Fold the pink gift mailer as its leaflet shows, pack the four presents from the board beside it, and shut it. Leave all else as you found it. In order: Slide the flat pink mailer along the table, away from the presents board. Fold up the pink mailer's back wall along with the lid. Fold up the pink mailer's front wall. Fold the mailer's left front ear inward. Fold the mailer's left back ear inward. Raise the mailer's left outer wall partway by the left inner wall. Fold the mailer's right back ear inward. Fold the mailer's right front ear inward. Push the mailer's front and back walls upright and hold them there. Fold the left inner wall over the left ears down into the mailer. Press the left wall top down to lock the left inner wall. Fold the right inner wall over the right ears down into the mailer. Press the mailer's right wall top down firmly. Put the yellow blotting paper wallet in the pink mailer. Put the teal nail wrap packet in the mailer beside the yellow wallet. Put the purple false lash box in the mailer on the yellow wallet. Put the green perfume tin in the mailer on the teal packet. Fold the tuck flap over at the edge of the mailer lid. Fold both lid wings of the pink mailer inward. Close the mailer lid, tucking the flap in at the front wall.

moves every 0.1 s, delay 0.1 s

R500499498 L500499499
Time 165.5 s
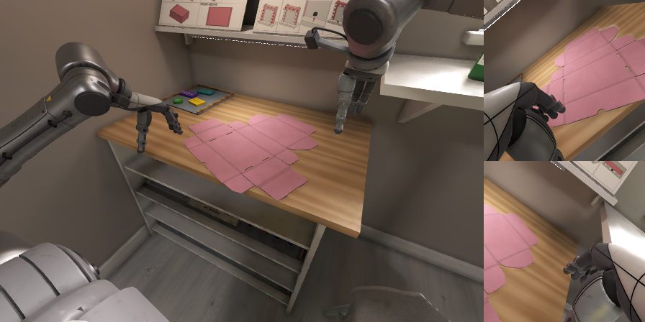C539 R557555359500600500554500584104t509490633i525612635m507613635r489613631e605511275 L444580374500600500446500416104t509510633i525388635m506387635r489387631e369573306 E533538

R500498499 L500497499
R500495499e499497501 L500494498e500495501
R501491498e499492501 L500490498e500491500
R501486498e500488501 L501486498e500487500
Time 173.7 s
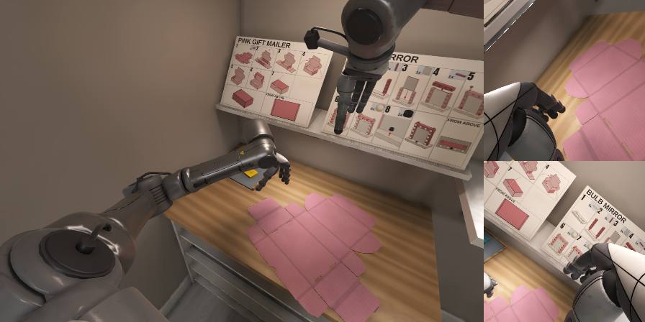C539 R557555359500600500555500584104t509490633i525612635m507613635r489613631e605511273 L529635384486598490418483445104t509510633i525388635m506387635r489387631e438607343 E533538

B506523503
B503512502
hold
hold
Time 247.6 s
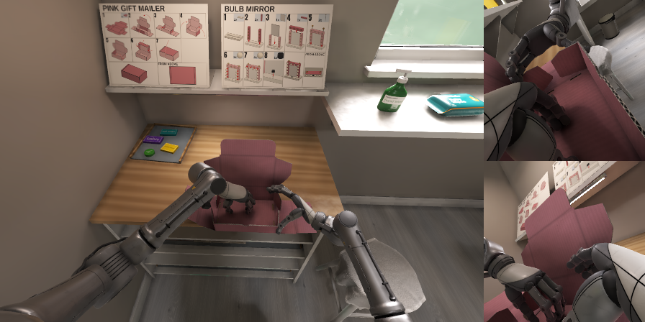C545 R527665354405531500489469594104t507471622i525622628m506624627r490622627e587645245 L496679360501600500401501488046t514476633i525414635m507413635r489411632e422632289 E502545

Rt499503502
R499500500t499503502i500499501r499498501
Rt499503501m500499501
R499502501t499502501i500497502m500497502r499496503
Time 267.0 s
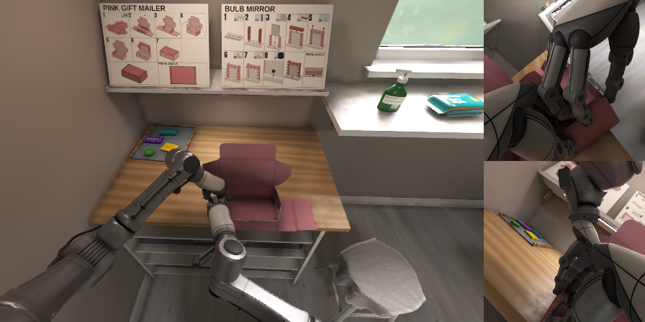C545 R477666346489587549479450584041t514525634i525578635m506586632r489576631e560648252 L476671363500600500400500509007t517457634i525434635m507434634r489435631e411626293 E502545

R508478493497500500500t500503499e505500501 Lt496494498
R519471483t500503500i500499500m500497501r500499500e513501492 Lt496495498i500502499
R538472474t499494501i500503500m501499501r500505500e530501482 Lt496495498
R547476473e538500479 Lt496495498
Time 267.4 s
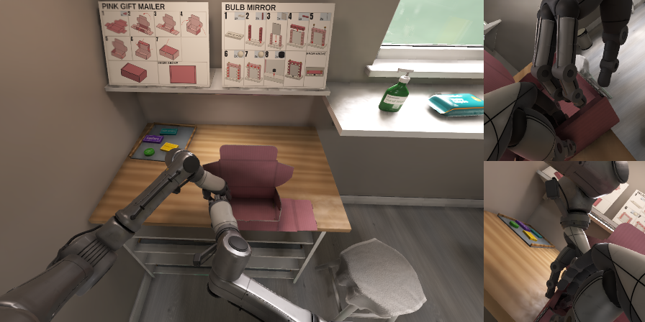C545 R481658342489588546479453586035t515527633i525578635m506581635r489576631e563647249 L477671362500600499400500510007t517456633i525433635m507434634r489434631e411626291 E502545

R533487482e527499486 Lt496496499
R513496493e510499496 Lt496496499
Lt496495499
Lt496495498
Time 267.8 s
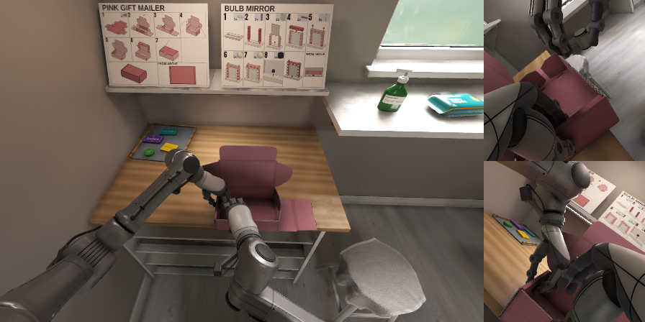C545 R493652335489588545479453586043t514521634i525581635m507580636r489581631e573648244 L476671362500600500400500509007t517456634i525433635m507434634r489434631e410626292 E502545

Lt496492497i499505499m500503500
L501499498500501500500t498481492i498511496m500506498r500502500
L501499497500503500500t500471485i498517493m499509496r500503499
L500499496500503500500t500471485m499509496
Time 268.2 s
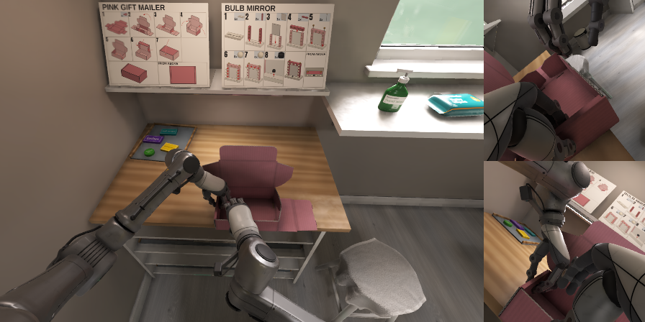C545 R493653335489588545479453586043t514521634i525581635m507580636r489581631e573648244 L476671362500600499401500510005t518455633i525433635m507434635r489435631e411626292 E502545

L500499496500503500500t499472485i498517493r500503499
L500498496500503500500t499473486
L501498497500504500500t499473486
L501499497500504500500t499473486m500509496
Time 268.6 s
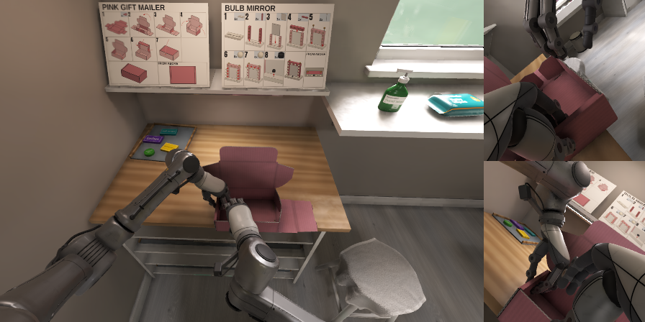C545 R493653335489588545479453586043t514521634i525581635m507580636r489581631e573648244 L476671361500600499401500514004t518454633i525434635m506435634r489436630e410626292 E502545

L501499497500503500500t498473486
Lt498473486
Lt498473486
L500499499t498473486
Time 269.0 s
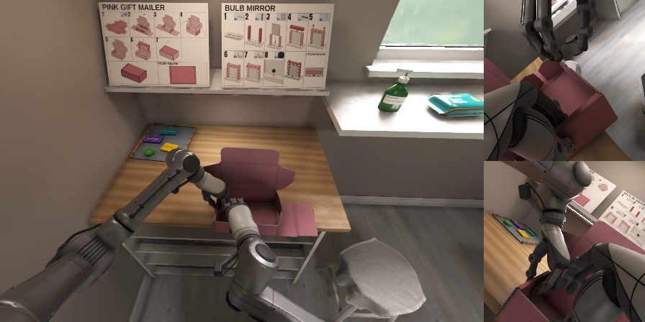C545 R493653335489588545479453586043t514521634i525581635m507580636r489581631e573648244 L476671360500600499402500518004t518454633i525434634m507435634r489436630e410625293 E502545

Lt498473486
R506500499498501501500t500498500i500501500m500502500r500501500 Lt498480491i498512496m500506497
R526501495492504505500t499495500i500505500m500505500r500505500 Lt499494498i500504499m500502499r500501500
R546502491485506509500t499492500i500508500m500508500r500508500e527497487 L501498499t500501500i500499500m500499500r500499500
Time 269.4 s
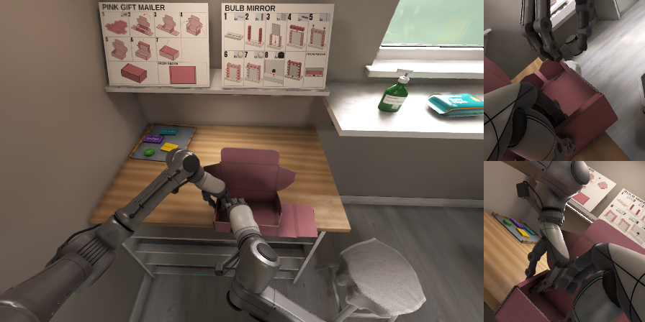C545 R495653335488589543480455587045t514520634i525581635m507581636r489582631e574648243 L476671360500600499402500519004t518454633i525433635m507435634r489436630e410625293 E502545

R556503489482507511500t499494500e535494487
R558503490481507512500 L501497499i500499500m500499500r500499500
R558503490480508511500 Lt500500499i500499500m500499500r500498500
R557503489480508511500 L500494499t500502500i500497500m500497500r500496500
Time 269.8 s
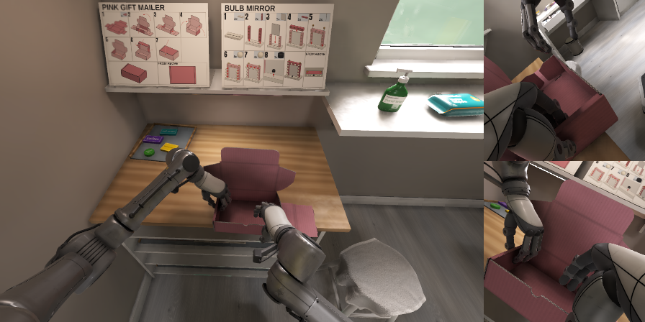C545 R517655330476595520495478597059t512514634i525588635m507588636r489589631e587645237 L476670360500600499402500519008t517457633i525432635m507433634r489435630e410625293 E502545

R557504489481508511500e540484490 L500479499t498511500i500492500m500492500r500492500
R552504490483507509500 L503465499500499500500t497518500i500488500m500489500r500489501
R532501494490504505500 L512462498500496500500t497518501i500487501m500488501r500488501
L525469497500492500500t498513501m500491501r500491501e513501505
